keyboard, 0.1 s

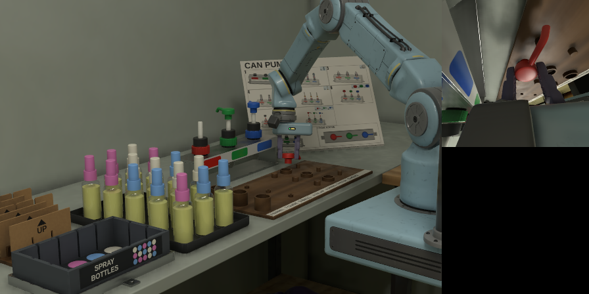R 158 467 1929, -5 98 -20, 99 2 -15, 32. Base. Camera 1298, 0 22 97, 100 2 0

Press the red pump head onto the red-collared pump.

> a11 r17 s8 i1 q1 x10
